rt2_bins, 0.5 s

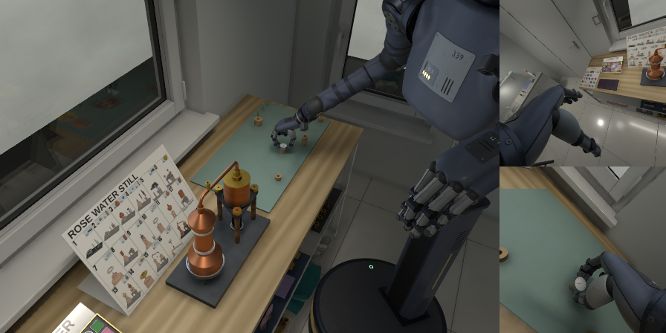R 244 -523 46, 0 0 -100, 79 -61 0, 27, tips 15 24 125, 24 67 126, 6 66 126, -10 40 66, -21 39 60. L 410 351 639, 0 0 -100, -100 0 0, 96, tips 15 12 123, 21 -106 124, 4 -106 125, -13 -107 122, -28 -104 102. Base. Camera 810 645 1077, -26 -70 -66, -94 33 2

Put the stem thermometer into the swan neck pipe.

0 128 128 130 128 128 128 228 130 139 124 127 124 126 128 124 126 128 128 124 128 129 124 128 128 128 128 128 128 0 128 128 128 128 128 128 128 128 128 128 128 128 128 128 128 128 128 128
